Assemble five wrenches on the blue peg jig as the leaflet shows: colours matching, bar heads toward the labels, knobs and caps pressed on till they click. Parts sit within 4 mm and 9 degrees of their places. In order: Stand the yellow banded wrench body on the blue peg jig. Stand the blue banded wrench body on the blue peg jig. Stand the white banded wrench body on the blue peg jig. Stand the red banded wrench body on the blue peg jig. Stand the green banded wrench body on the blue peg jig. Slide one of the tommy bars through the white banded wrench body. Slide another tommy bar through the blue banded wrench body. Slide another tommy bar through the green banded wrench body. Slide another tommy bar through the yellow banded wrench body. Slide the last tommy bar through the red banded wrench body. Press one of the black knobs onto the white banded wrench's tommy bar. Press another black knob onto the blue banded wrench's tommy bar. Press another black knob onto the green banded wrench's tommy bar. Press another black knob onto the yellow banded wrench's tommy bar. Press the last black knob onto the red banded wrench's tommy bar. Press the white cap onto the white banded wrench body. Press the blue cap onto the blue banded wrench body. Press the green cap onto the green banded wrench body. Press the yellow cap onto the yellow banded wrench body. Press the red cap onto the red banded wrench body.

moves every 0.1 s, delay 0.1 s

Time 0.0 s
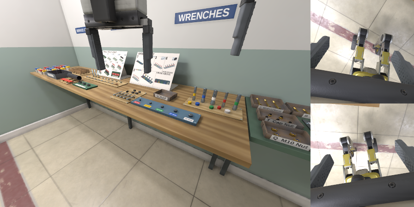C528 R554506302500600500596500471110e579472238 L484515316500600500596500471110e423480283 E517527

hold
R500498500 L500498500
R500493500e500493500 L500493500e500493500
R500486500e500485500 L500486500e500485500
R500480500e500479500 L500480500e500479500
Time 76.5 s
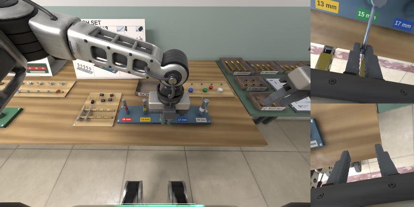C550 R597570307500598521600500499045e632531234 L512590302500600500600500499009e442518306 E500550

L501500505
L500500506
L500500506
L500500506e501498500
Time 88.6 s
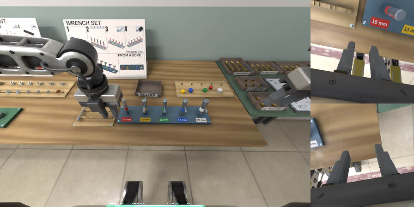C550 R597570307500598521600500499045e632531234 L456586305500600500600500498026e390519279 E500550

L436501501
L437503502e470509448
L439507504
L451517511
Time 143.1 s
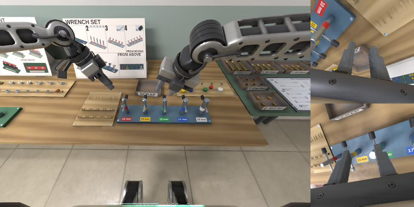C550 R513574326470590531593535489042e600516292 L455580340536593508460508591025e390518280 E500550

R559502527498504492500e523502481 L477494499515540512500
R559502527498504492500 L477493499514540512500
R559505526498504492500 L477493499513541513500
R559509526498503492500 L478493500512541514500
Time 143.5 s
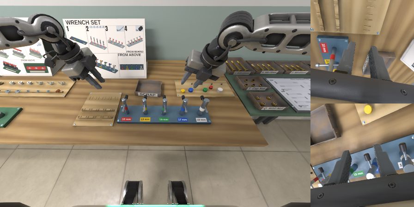C550 R539575338481594529596524483042e610517284 L445578339525596512518483597025e387518276 E500550

R558517525498503492500 L478494500510541514500
R555523524498504492500 L477494499509542514500
R553528523499504492500e502508499 L477493499508542515500
R552530523499504493500e500508501 L478493499507541515500e495496491
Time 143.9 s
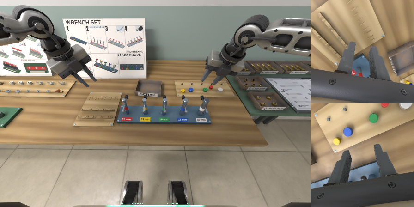C550 R566583350495596526597512477042e614521280 L434575339512598517579480558025e384518271 E500550

R548528521499504493500 L480494499505537514500e496495492
R541525518500503493500 L483494499504532512500
R530519514500502495500 L487496499502525510500
R520513509500502497500 L491497500501517507500
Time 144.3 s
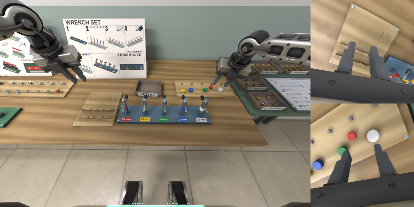C550 R583593357504597525596503473042e614524281 L427572338503598520599494515025e383517269 E500550

R509505505 L495499500501509503500
R503501501 L498500500
R500499500 L500500500500500500500
hold
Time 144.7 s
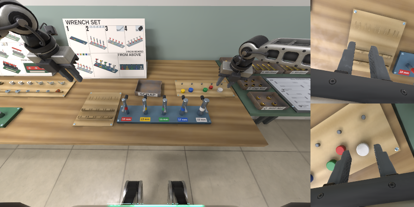C550 R589597359507597525596500471042e613526282 L424571338501598521600499498025e382517268 E500550

R500502500
R499509500
R500517500
R500520501
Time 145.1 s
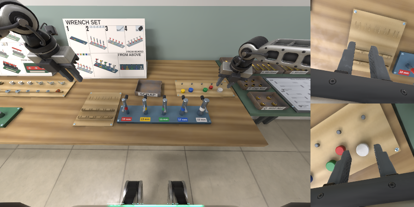C550 R589599360507597525596500471042e613527282 L424571339501598521600500499025e383517268 E500550

R500518501
R500511500
hold
hold
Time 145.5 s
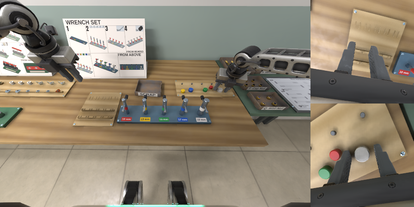C550 R589605360507597525596500471042e612529283 L425571338501598521600500499025e383517268 E500550

hold
R500500500500500500460
hold
hold
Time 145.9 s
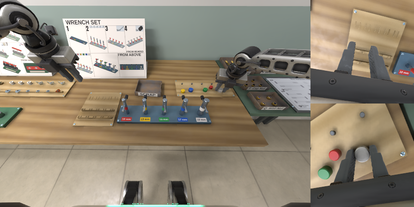C550 R589605360507597525596500471025e612529283 L425571338501598521600500499025e383517268 E500550

hold
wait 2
R500489500
R498478498
R488469488
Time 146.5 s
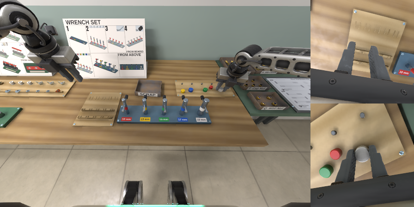C550 R589602360507597525596500471025e612529283 L425571338501598521600500499025e382517268 E500550

R477466477
R469466469
R466469464e506484490
R464471462e503484493
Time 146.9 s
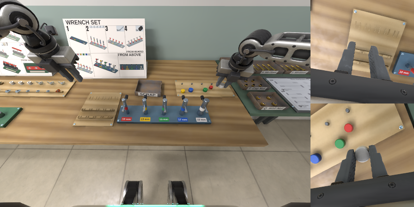C550 R579588349507596526596500471025e616523278 L425571339501598521600500499025e383517268 E500550

R464471462e501485495
R463475461
R462480460
R463490463
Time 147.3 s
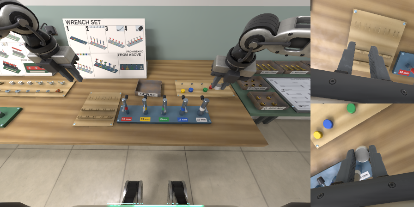C550 R563577333507596526596500471025e617517276 L425571338501598521600500499025e383517268 E500550

R468499468
R479507478
R489511489
R496509496
